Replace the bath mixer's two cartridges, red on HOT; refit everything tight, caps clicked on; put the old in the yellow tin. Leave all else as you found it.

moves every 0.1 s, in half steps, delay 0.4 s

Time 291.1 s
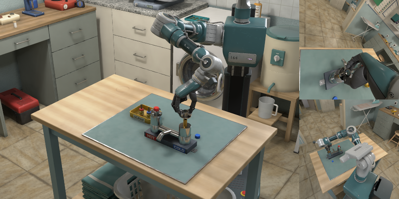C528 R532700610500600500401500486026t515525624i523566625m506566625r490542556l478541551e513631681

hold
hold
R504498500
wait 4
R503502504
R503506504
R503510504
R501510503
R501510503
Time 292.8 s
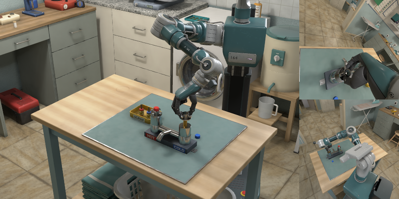C528 R532703610500600500401500486026t515525624i523566625m506566625r490542556l478541551e513632680

R502510501
R502498501
Rm500494499r500501500
hold
hold
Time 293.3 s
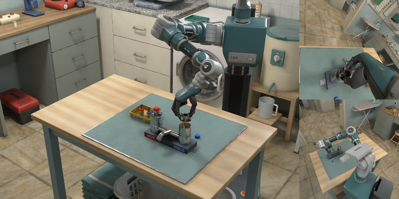C528 R532705610500600500401500486026t515525624i523566625m506566625r490542556l478541551e513633680

hold
hold
Rm499492498
R502500501
R501502498
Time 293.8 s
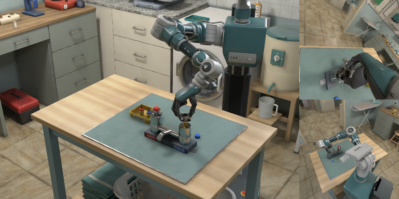C528 R532705610500600500401500486026t515525624i523566625m507567625r490543556l478541551e513633680

R504502497
R507502499
R507502503
R508502506
R507502508
R505502509
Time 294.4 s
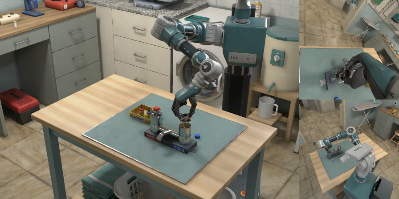C528 R532705609500600500401500486026t515525624i523566626m507566626r490543556l478541551e513633680

R501502507
R498500504
R497498501
R498498499
R500498496
